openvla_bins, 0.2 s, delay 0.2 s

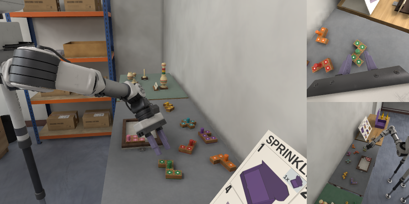R 33 167 742, 46 88 -12, -68 27 -68, 38. Base. Camera 507, -1 -93 -36

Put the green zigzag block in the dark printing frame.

130 131 128 128 128 128 87 128 128 128
